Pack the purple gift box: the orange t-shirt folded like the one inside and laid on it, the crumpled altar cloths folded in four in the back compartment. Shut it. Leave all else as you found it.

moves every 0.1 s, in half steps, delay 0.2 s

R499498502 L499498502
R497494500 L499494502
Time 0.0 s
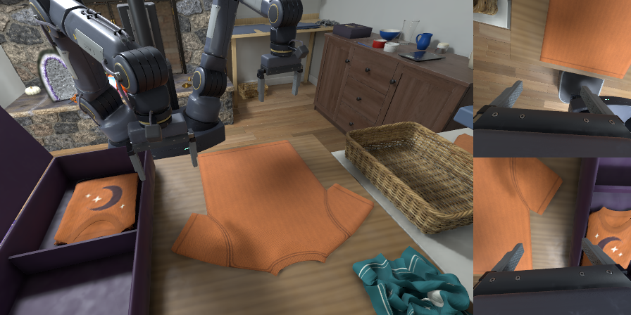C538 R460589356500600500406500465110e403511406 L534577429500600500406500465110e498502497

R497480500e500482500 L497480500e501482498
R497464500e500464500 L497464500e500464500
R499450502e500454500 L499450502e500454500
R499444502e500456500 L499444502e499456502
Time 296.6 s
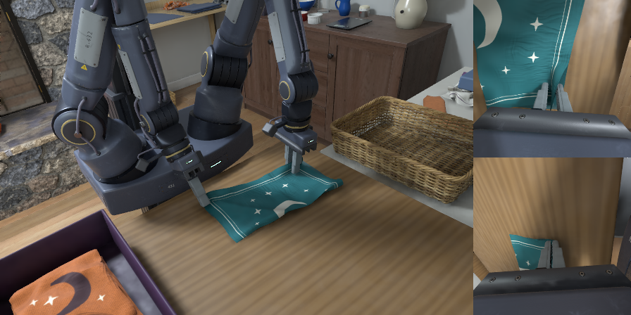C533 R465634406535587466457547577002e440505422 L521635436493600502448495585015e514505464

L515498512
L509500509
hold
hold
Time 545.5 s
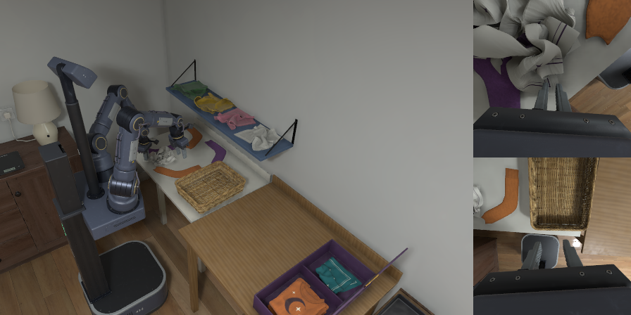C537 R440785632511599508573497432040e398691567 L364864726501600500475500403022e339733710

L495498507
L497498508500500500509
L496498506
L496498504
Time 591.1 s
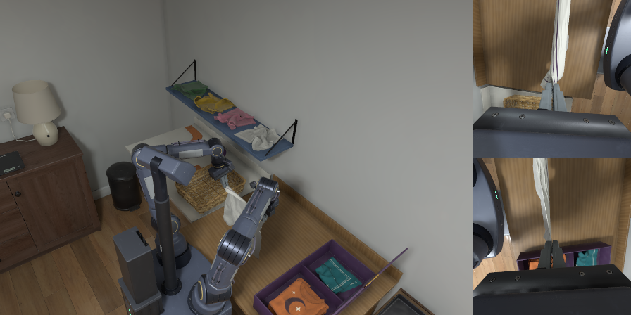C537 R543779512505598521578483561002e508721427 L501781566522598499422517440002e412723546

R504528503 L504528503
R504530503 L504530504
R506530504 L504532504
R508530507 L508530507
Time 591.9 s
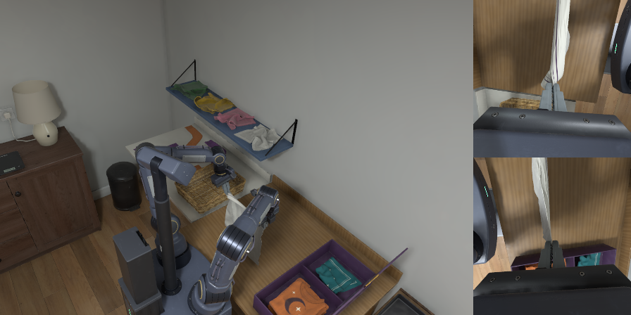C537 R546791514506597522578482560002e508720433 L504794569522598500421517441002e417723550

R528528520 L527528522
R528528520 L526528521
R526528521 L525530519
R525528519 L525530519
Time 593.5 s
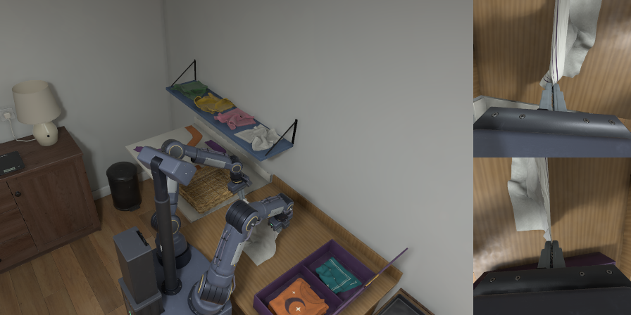C537 R566815530506597522578482560002e516723465 L524817584522598500421517441002e442729567

R506506504
R502502499
L499498498
hold
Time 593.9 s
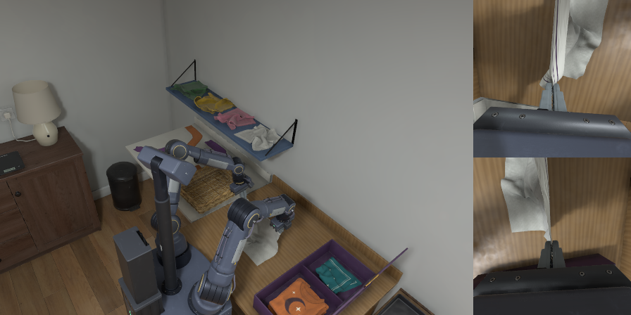C537 R568817531506597522578482560002e517724467 L526820586522598500422517441002e444730568

hold
hold
hold
hold
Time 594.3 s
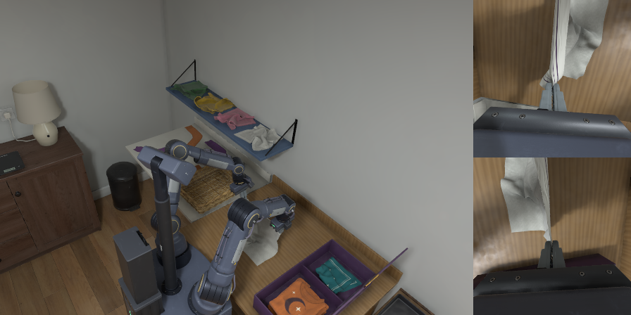C537 R568817531506597522578482560002e517724467 L526820586522598500422518441002e444730568

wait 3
R504498503 L502498499
R507496505 L505500502
R513496507 L508500503
R513496509 L509500504
R516496510 L509502504
R517496512 L509502504
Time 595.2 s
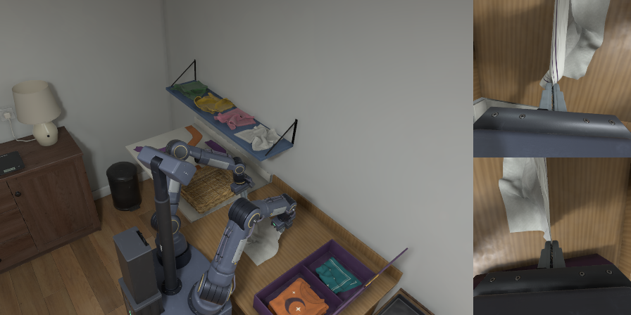C537 R570817533506597522578482560002e518725469 L527820586522598500422518441002e445731569

R520496513 L510502506
R520496513 L512502505499500498500
R520496513 L512502505
R521494514500498500500 L512502505
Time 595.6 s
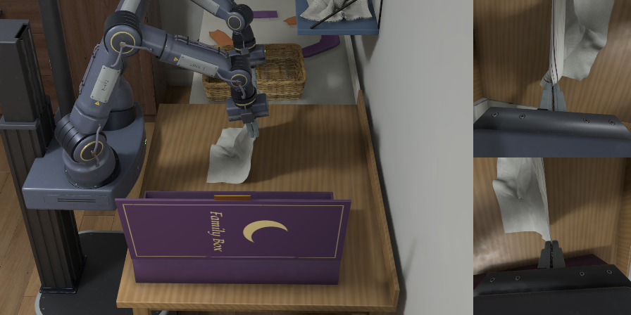C538 R512804660518597513598482496002e430715645 L512809728517598486402518504002e437720767

R523496497 L512502497500498500500
R521496496 L512502497
R519496497 L510500498
R518496499 L510500498
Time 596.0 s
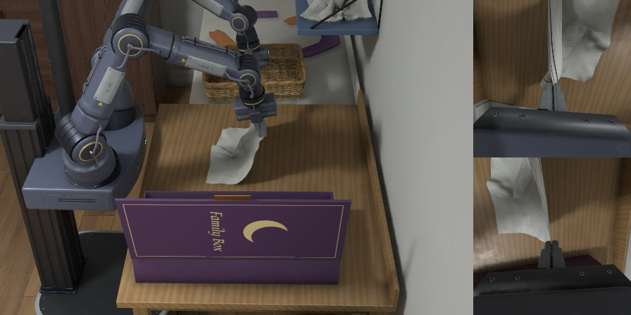C538 R517804660518597513598482497002e434717646 L515810728517597485402517503002e440721766

R516496498500500500500 L507502499
R512496499 L507502499
R505498498
hold
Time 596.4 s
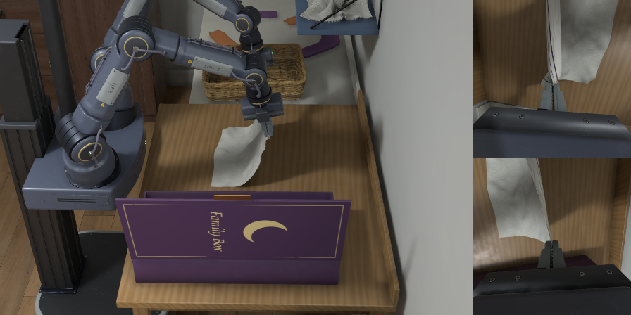C538 R521803659518598513598482497002e437719646 L517810727517597485402517503002e441722766

hold
hold
hold
R497502501 L503502499
R497508501 L506506501499500502500
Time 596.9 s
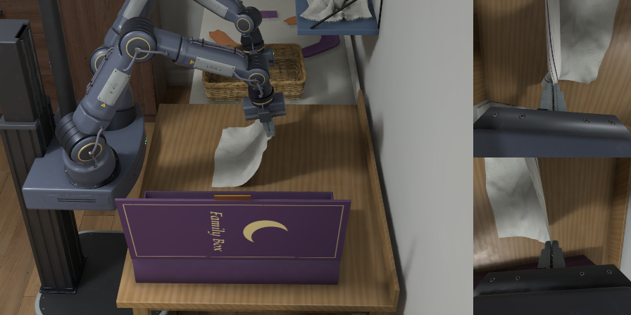C538 R522803659518598513598482497002e438719646 L517810727517597485402518503002e441722766

R497512501 L510510502
R496514500 L510510502
R493514501 L508512501502500501500
R491514500 L506512501
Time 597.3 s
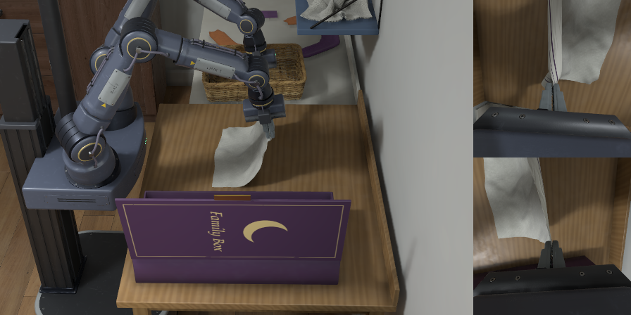C538 R522806659518598513598483497002e438720647 L520812728516598485401517503002e444724766

R491516500e503504508 L506514501501502503500
R491518500 L506514501
R488520501 L504516502
R486520503 L499516502499500502500
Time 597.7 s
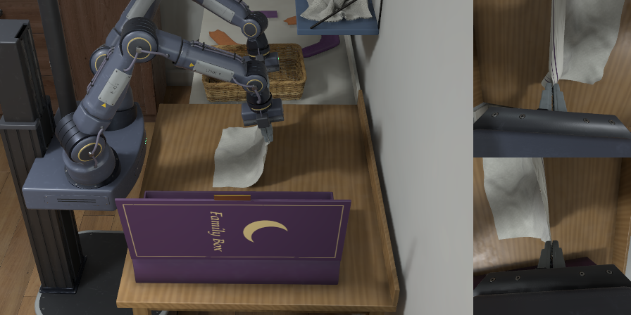C538 R521809660518598513598482497002e438720648 L521815728514598486401515504002e447726765

R484522502 L497518501
R484524502501500498500 L497518501500500504500
R480524500501500494500 L491520500502500505500
R476524500500500491500 L484520502501500507500
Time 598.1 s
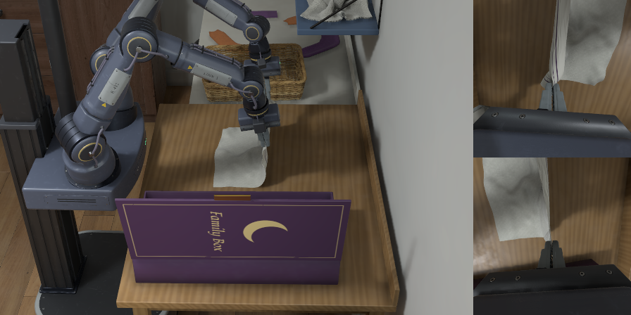C538 R518814660518597513598482497002e438720648 L521819728513598485401513504002e449728765

R470526500500500491500 L478520501499500506500
R467528501500500491500 L473520501499500506500
R464528502500500491500 L470520500499500506500
R462526501500500491500 L468520499501500507500
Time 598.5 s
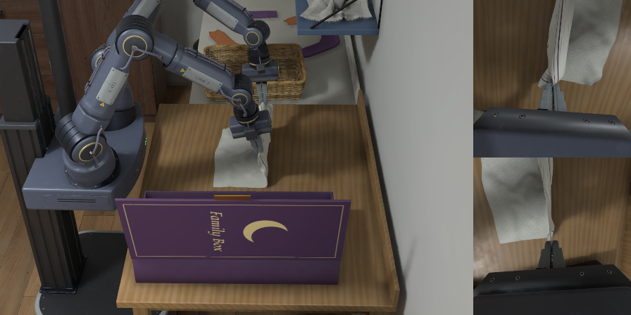C538 R512820660524596513597476496002e435717647 L518824729508599485400508504002e450729765

R463526499500500491500 L468520499501500507500
R465526500500500489500 L468520499501500507500
R465528500500500489500 L469520502500500509500
R465526500499500488500 L469518502500500511500
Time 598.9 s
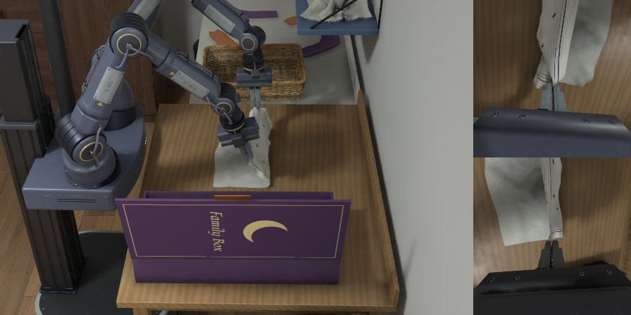C538 R505826661531594513595469496002e431716646 L511829729503599486400503504002e450728766

R468526499499500488500 L471518501500500511500
R468524499499500487500 L470518500500500511500
R468524499501500487500 L470518500500500511500
R469520502500500489500 L471516501500500509500
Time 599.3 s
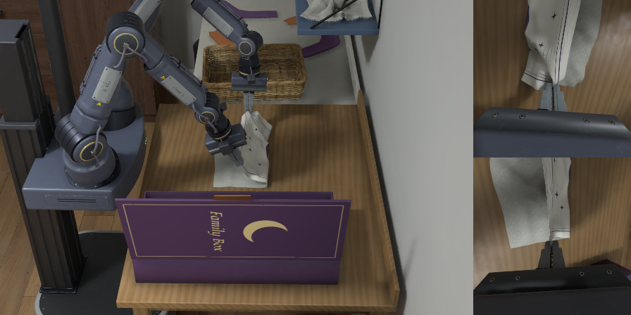C538 R498832661539591512592461496002e430715645 L505833729495599486400496504002e451729766

R473518501500500489500 L476514500500500509500
R476516500500500491500 L478512501500500509500
R478516499500500491500 L480512500500500509500
R480514500500500491500 L482510501500502509500
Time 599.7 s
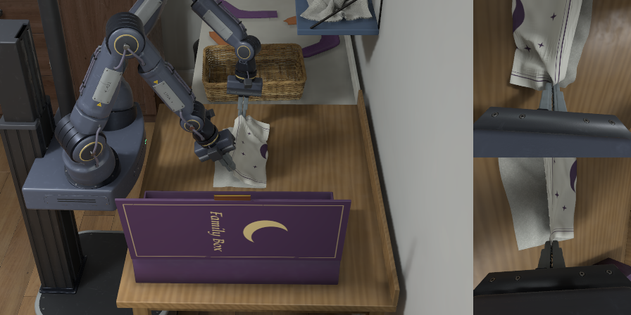C538 R493836661546588512589454496002e430715644 L500836729489598486401489504002e452731767

R483512499499500493500 L485506500501500507500
R483510499501500494500 L485506500501500507500
R485508500501500494500 L485506500499500506500
R487508501501500494500e511506494 L487506499499500506500
